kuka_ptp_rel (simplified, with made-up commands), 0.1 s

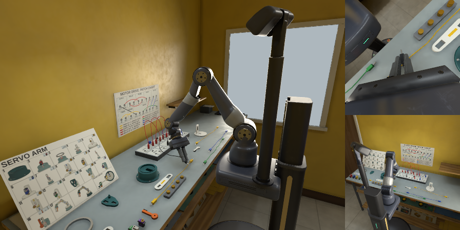R joints -10 43 98 25 72 25, 346 142 60, -55 31 -78, 49 87 0, 11. Torso joints 525. Base. Camera -106 1036 606, 49 -83 -27, -87 -50 -3

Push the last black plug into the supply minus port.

PTP_REL {A1 -1.12, A2 -1.48, A3 -1.93, A4 -3.50, A5 -2.51, A6 3.28}
GRIP(0.1)
